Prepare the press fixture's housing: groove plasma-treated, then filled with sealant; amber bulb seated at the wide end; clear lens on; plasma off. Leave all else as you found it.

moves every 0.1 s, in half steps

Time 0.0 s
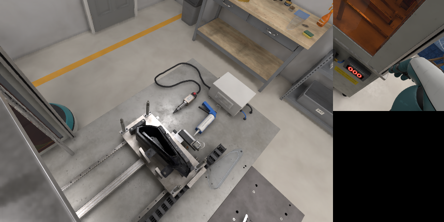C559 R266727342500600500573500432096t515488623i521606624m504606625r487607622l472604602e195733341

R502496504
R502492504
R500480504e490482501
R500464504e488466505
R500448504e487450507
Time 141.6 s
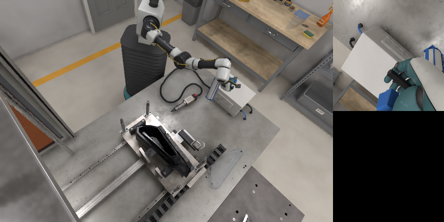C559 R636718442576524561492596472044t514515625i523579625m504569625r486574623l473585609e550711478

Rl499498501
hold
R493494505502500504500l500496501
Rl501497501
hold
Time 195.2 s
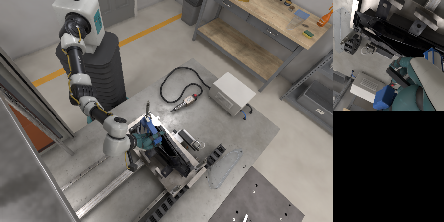C559 R512685327587503550498600499072t515514627i525612621m504591625r485576625l472588609e423673371

Ri497487504
Ri499486503
Ri503487502
Ri502488502
Ri501491502
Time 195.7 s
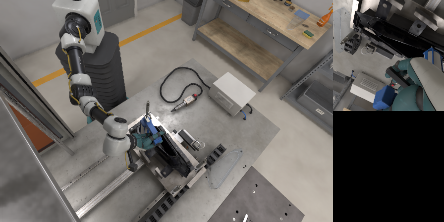C559 R512685327587503550498600499062t514514627i524590626m504591625r485576625l473588609e423673371

Ri500491501
Ri500490501
Rt498516499i500489501
hold
hold
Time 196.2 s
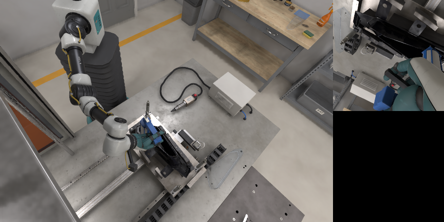C559 R512685327587503550498600499059t513514627i525584627m504591625r486575625l473588610e423673371

Ri499496500
Ri496488499
hold
hold
Ri499492500
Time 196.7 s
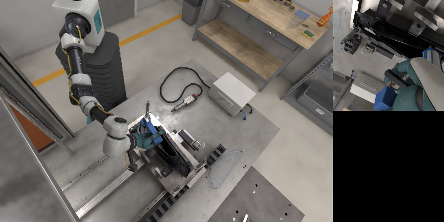C559 R512685327587503550498600499058t512513627i522581627m504591625r485574625l473588610e423673371

Rt500517499
hold
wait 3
Ri500508500
Ri501514499
Ri501514498
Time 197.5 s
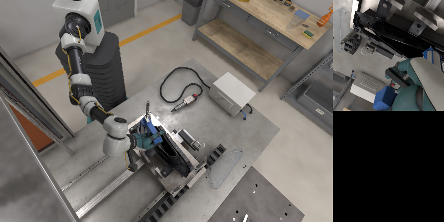C559 R512685327587503550498600499063t514514627i523592626m504591625r485575625l473588610e423673371

Rt498516499i502514497
Rt497516499i501514497r501490499
Rt496516499i501513496
Ri501510497l504491502
Ri501507497
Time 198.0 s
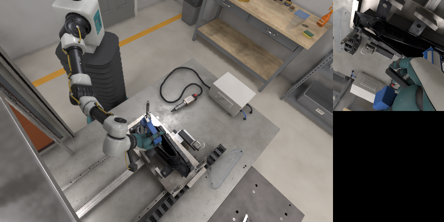C559 R512685327587503550498600499074t514514627i525613621m504591625r485576625l473588609e423673371

hold
hold
R496492500502506504500
R499492494501512506500
R498492496
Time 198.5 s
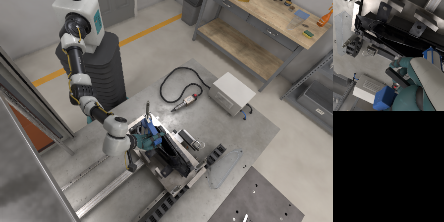C559 R513684325589504546496600499074t513514627i525615620m504591625r485576625l473588609e423673371

hold
hold
hold
Ri496488504
Ri496487504
Ri498487504
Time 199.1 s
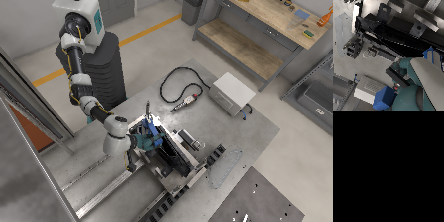C559 R513685325589504545496600499070t513514627i522605623m504591625r485576625l473588609e423673371

Ri502486503
Ri502486502
Ri501487502
Ri500489501
Ri500490501
